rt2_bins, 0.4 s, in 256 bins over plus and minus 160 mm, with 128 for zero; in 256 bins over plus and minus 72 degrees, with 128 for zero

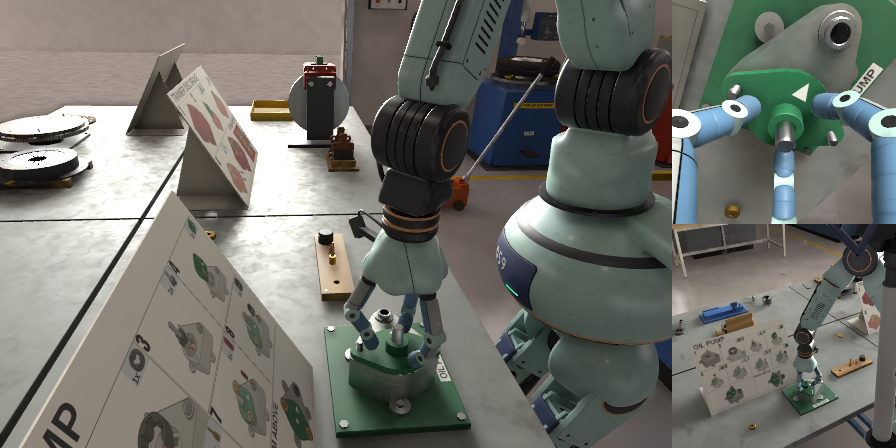R 316 240 82, 1 -1 -100, -100 -4 -1, 47, tips 0 -29 147, 28 16 146, -29 17 147. Base. Camera 416 678 456, -5 -89 -45, -100 4 2

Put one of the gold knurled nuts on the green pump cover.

0 139 114 162 128 128 116 171 128 126 128 130 129 129 131 126 128 128 128 128
